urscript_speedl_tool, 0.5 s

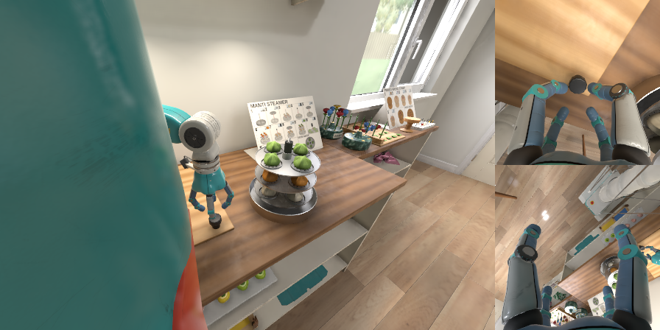R 328 -79 15, 0 100 0, -50 0 87, 126, tips 0 -73 123, 72 0 123, 0 72 123, -72 0 123. L -94 333 322, 0 100 1, -15 -1 99, 44, tips 0 29 123, 28 0 123, 0 -29 123, -29 0 123. Base. Head 60 32. Camera 427, 0 53 85, 100 0 0

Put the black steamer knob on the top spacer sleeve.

speedl(in_tool([0.000, 0.000, 0.000, 0.00, 0.00, 0.00]), a=5) # right
rq_move(0) # right
set_thumb([0.000, 0.000, 0.000]) # right
set_index([0.000, 0.000, 0.000]) # right
set_middle([0.000, 0.000, 0.000]) # right
set_ring([0.000, 0.000, 0.000]) # right
speedl(in_tool([0.000, 0.003, 0.032, 0.00, 0.00, -0.02]), a=5) # left
rq_move(150) # left
set_thumb([0.000, 0.008, 0.000]) # left
set_index([0.010, 0.000, 0.000]) # left
set_middle([0.000, -0.009, 0.000]) # left
set_ring([-0.010, 0.000, -0.002]) # left
set_base([0.000, 0.000, 0.000])
set_head([0.00, 0.00])
